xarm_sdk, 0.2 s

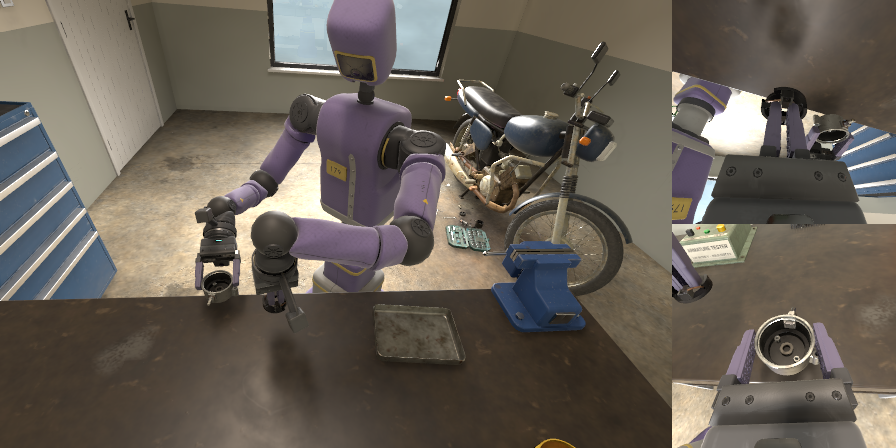R 458 -22 78, 61 74 -30, 77 -64 0, 59. L 422 111 110, -9 -15 -98, 86 -51 0, 6. Camera 654 402 573, -63 -47 -62, -64 77 7
right.set_servo_cartesian([458.0, -21.6, 78.1, -179.3, -72.6, 49.8])
right.set_gripper_position(737)
left.set_servo_cartesian([421.8, 111.5, 110.5, 180.0, 10.0, 59.2])
left.set_gripper_position(74)

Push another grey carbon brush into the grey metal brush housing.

right.set_servo_cartesian([455.7, -0.6, 78.1, -179.1, -72.6, 53.1])
right.set_gripper_position(616)
left.set_servo_cartesian([427.4, 124.5, 110.8, 180.0, 10.0, 45.7])
left.set_gripper_position(62)
